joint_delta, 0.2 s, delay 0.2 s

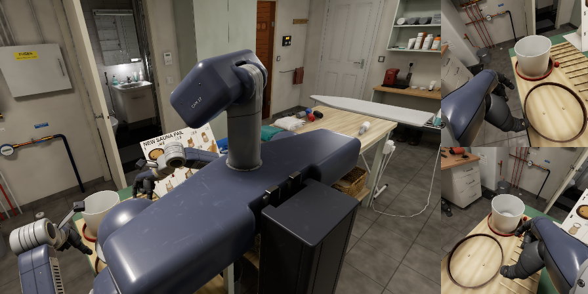R joints 15 65 -66 102 41 -83 72, 482 77 1091, -5 38 -92, 99 13 0, 47, tips 15 4 124, 15 89 126, 6 44 74, -10 40 66, -22 39 60. L joints 80 45 -62 113 58 -84 25, 457 288 1050, 5 -39 -92, -99 -13 0, 47, tips 15 -4 125, 15 -89 125, 7 -44 74, -10 -40 66, -21 -39 60. Torso joints 651. Base. Camera -252 287 1645, 70 -56 -45, -64 -77 -4

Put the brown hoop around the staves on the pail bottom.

R540406412484411595494499t500500500i500500500m500500500r500500500l500500500 L576382407462421574395499t500500500i500500500m500500499r500500500l500500499 B500500500
